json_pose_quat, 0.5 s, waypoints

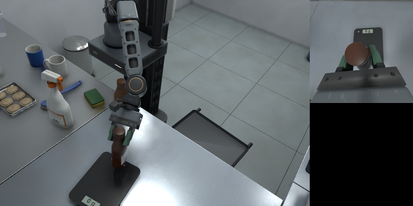R 548 494 178, 75 28 -60, 34 -94 -1, 44. Camera 909 873 867, -59 -41 -70, -63 77 8
{"arm": {"position": [0.548, 0.494, 0.178], "rotation": [0.084, -0.880, -0.153, -0.441], "gripper": 0.044}}

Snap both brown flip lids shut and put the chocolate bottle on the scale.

{"arm": {"position": [0.612, 0.503, 0.164], "rotation": [0.121, -0.861, -0.228, -0.438], "gripper": 0.034}}
